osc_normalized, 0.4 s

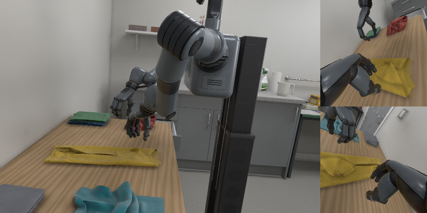R 414 -122 947, 0 -2 -100, 66 75 -1, 37, tips 17 20 123, 26 73 125, 6 73 124, -15 74 121. L 313 98 922, -7 -6 -100, -69 72 0, 37, tips 17 -20 124, 26 -73 125, 6 -73 125, -15 -74 121. Base. Camera 277 1073 1277, -4 -97 -22, -100 2 9

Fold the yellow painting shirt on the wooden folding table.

[-0.331, 0.101, -0.168, 0.014, -0.001, -0.128, 0.24, 0.000, 0.000, 0.000, 0.000, 0.000, 0.000, 0.000, 0.000, 0.000, 0.000, 0.000, 0.000, -0.139, -0.030, -0.146, 0.032, -0.035, 0.181, 0.24, 0.000, 0.000, 0.000, 0.000, 0.000, 0.000, 0.000, 0.000, 0.000, 0.000, 0.000, 0.000, 0.000, 0.000, 0.000]
